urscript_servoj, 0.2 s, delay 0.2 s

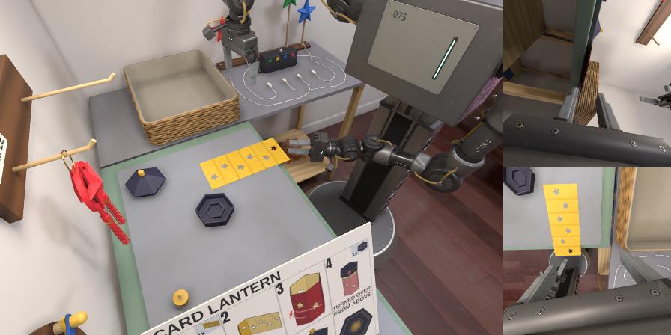R joints -32 143 29 126 -51 25 163, 427 -339 294, 0 0 -100, 0 -100 0, 110. L joints -4 -1 -78 87 37 4 88, 311 -194 18, 75 -66 0, 0 0 100, 32. Torso joints 757. Base. Camera 858 273 717, -40 -52 -76, -79 62 -1
servoj([-0.5550, 2.4936, 0.5072, 2.1969, -0.8912, 0.4393, 2.8481]) # right
rq_move(0) # right
servoj([-0.0638, -0.0223, -1.3625, 1.5195, 0.6388, 0.0780, 1.5415]) # left
rq_move(181) # left
set_torso([0.757])
set_base([0.000, 0.000, 0.0000])

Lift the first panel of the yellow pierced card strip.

servoj([-0.0176, -0.0998, -1.3202, 1.3844, 0.6000, 0.1019, 1.5885]) # left
